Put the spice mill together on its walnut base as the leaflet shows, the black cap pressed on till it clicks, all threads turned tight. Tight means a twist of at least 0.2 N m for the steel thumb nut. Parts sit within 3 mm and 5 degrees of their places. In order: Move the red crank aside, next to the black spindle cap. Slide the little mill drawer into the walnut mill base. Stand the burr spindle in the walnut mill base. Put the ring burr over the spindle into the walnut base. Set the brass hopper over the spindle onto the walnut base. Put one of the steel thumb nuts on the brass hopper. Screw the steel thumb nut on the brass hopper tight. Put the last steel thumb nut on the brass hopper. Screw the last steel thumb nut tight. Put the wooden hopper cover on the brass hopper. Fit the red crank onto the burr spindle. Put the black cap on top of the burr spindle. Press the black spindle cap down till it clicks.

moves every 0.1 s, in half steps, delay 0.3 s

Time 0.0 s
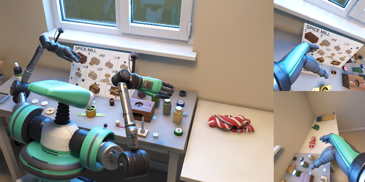C534 R524671514532559574591503458096t515488623i521606624m504606625r487607622l472604602e496695422 L413696624576564486509468406096t515512623i521394624m504394625r487393622l472396602e333728590

hold
R499494497 L499494497
R498484495e504488497 L497482496e505490498
R496472494e505472494 L498468495501500498500e509478496
R496458494503500499500e504454488 L498454495503500499500e507464490
R496450494e502444487 L498448495e506456488
R497442496e498436490 L498440495e509448487
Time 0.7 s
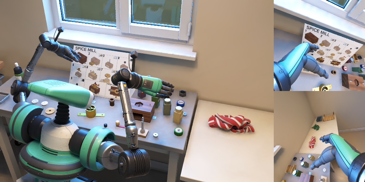C534 R524668513532559574591503458096t515488623i521606624m504606625r487607622l472604602e496695422 L412694624576563486509467406096t515512623i521394624m504394625r487393622l472396602e333727590

R500446500e497438492 L500446500500500500500e509450487
R502452501e498442490 L502454501e505454487
R502456501e499446488 L501458503e503456486
R500456500e498444490 L500454500e501454485
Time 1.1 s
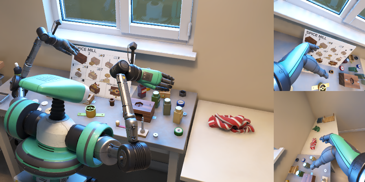C534 R523658512532558575591504458096t515488623i521606624m504606625r487607622l472604602e496684420 L412683622576563486509469405096t515512623i521394624m504394625r487393622l472396602e335718588

R498458499e498446490 L498458499e500456487
R500458500e498446490 L500458500e502456487
R502456501e497446492 L502458501e502456487
R502458501e499448493 L502458501e504456488
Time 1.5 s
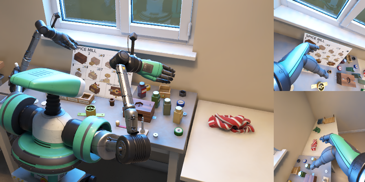C534 R524650512532558575591504458096t515488623i521606624m504606625r487607622l472604602e496672419 L412675623576563486509468406096t515512623i521394624m504394625r487393622l472396602e336708585

R500462500e499450493 L500462500e502460487
R499460502e499448493 L500460500e502460487
R501456503e498446495 L499456502e504456488
R501456503e498446495 L501458503e505456489
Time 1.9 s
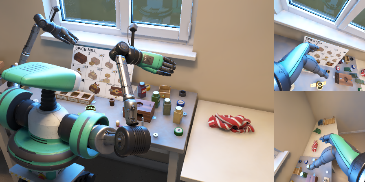C534 R524640512532558575591503458096t515488623i521606624m504606625r487607622l472604602e495661417 L412665623576563486509469406096t515512623i521394624m504394625r487393622l472396602e337699582

R502460501e500448496 L502460501e505458489
R501458503e500448496 L502458501e507458490
R501458503e501448498 L501460503e509458491
R501462503e503450499 L501464503e509462491
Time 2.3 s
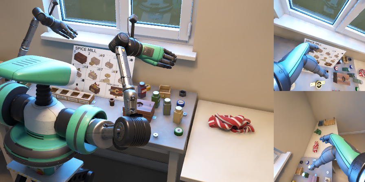C534 R524632513532558575591503458096t515488623i521606624m504606625r487607622l472604602e495650416 L412657623576563486509468406096t515512623i521394624m504394625r487393622l472396602e338690580

R501470503500500500500e506456496 L501474503497500501500e505468489
R503484504e507470499 L501484503e507482495
Re505488503 Le508496497
R501502503497500501500
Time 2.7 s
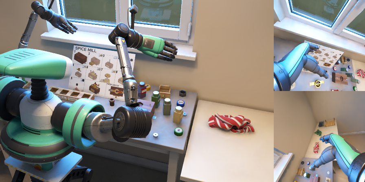C534 R524624513532558575591504458096t515488623i521606624m504606625r487607622l472604602e495640415 L412649623576563486509468406096t515512623i521394624m504394625r487393622l472396602e339682578

L502498501
R500496500500500500500
hold
hold
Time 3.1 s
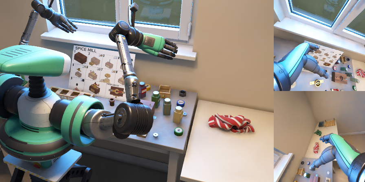C534 R524623513532559574591504458096t515488623i521606624m504606625r487607622l472604602e496636415 L413649624576564485509467406096t515512623i521394624m504394625r487393622l472396602e340680577

R500498500498498499500
R498504508495494497500
R495512522488486496500e519508512
R493524535482476495500e530514520
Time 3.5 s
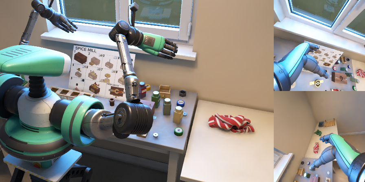C534 R524623514532559574591504458096t515488623i521606624m504606625r487607622l472604602e496636415 L413649624576564485509467406096t515512623i521394624m504394625r487393622l472396602e341680577

R492534546474466493500e538518526
R490544554470458489500e542524528
R487552556466450487500e548534534
R486560558464442483500e553544536
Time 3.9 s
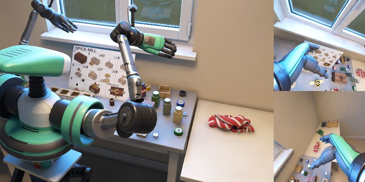C534 R523627518525565572595497469096t515488623i521606624m504606625r487607622l472604602e499638417 L413649624576564485509467406096t515512623i521394624m504394625r487393622l472396602e341680577

R487566556463438481500e555554537
R490572551466434478500e551564535
R493576544468434475500e549578532
R500576536472434472500e542584528
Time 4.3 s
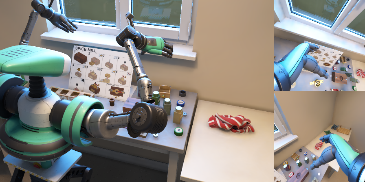C534 R520637528510578562599486502096t515488623i521606624m504606625r487607622l472604602e508644424 L413649624576564485509467406096t515512623i521394624m504394625r487393622l472396602e341680577

R507576526475436469500e534592522
R514576516480440469500e526598511
R523576507483446467500
R530574498487452464500
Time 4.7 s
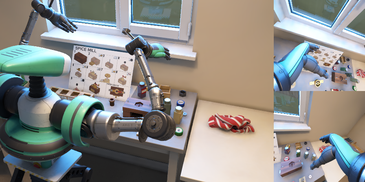C534 R518652537500590544584476549096t515488623i521606624m504606625r487607622l472604602e518658431 L413649624576564485509467406096t515512623i521394624m504394625r487393622l472396602e341680577

R536570487490458463500e493592487
R541566481491466464500e483580476
R545562474491472466500e477570470
R544556471491478466500e474562471
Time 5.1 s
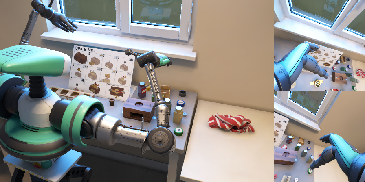C534 R523669538507594533548467582096t515488623i521606624m504606625r487607622l472604602e521677432 L413648624576564485509467406096t515512623i521394624m504394625r487393622l472396602e341680577

R541550469491482469500e473552473
R535542471491486473500e475540474
R530534473493490478500e478530477
R523524478495494484500e482520482
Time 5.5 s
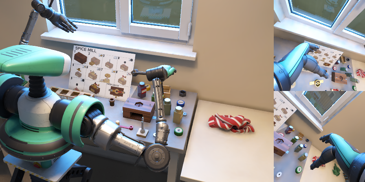C534 R533682533524592531523464590096t515488623i521606624m504606625r487607622l472604602e517692426 L413648624576564485509467406096t515512623i521394624m504394625r487393622l472396602e341680577

R514516485497498489500
hold
R501502498498500499500
hold
